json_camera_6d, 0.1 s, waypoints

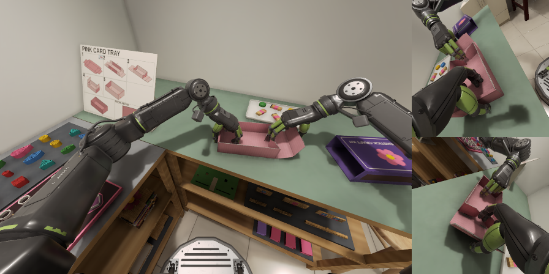R 292 7 516, -6 70 71, -99 -15 6, 65, tips 15 7 124, 24 86 125, 6 86 125, -10 40 66, -22 39 60. L 77 15 536, 2 73 69, -99 -8 11, 54, tips 15 -11 124, 24 -83 126, 6 -76 125, -10 -40 66, -21 -39 60. Base. Head 0 45. Camera 1205, 0 -71 -71
{"right": {"position": [0.292, 0.007, 0.516], "rotation": [-0.144, 0.702, -0.697, -0.987, -0.148, 0.056], "gripper": 0.065, "thumb": [0.015, 0.007, 0.124], "index": [0.024, 0.086, 0.125], "middle": [0.006, 0.086, 0.125], "ring": [-0.010, 0.040, 0.066], "little": [-0.022, 0.039, 0.060]}, "left": {"position": [0.077, 0.015, 0.536], "rotation": [-0.133, 0.683, -0.719, -0.991, -0.079, 0.107], "gripper": 0.054, "thumb": [0.015, -0.011, 0.124], "index": [0.024, -0.083, 0.126], "middle": [0.006, -0.076, 0.125], "ring": [-0.010, -0.040, 0.066], "little": [-0.021, -0.039, 0.060]}, "base": [0.000, 0.000, 0.000], "head": [0.000, 0.784]}

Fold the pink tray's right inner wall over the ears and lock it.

{"right": {"position": [0.249, -0.023, 0.496], "rotation": [-0.146, 0.702, -0.697, -0.950, -0.295, -0.098], "gripper": 0.065, "thumb": [0.015, 0.007, 0.124], "index": [0.024, 0.086, 0.125], "middle": [0.006, 0.087, 0.125], "ring": [-0.009, 0.040, 0.066], "little": [-0.021, 0.039, 0.060]}, "left": {"position": [0.076, 0.021, 0.541], "rotation": [-0.131, 0.678, -0.724, -0.991, -0.093, 0.092], "gripper": 0.056, "thumb": [0.015, -0.013, 0.125], "index": [0.024, -0.082, 0.126], "middle": [0.007, -0.086, 0.127], "ring": [-0.010, -0.040, 0.066], "little": [-0.021, -0.039, 0.059]}, "base": [0.000, 0.001, 0.000], "head": [0.007, 0.784]}
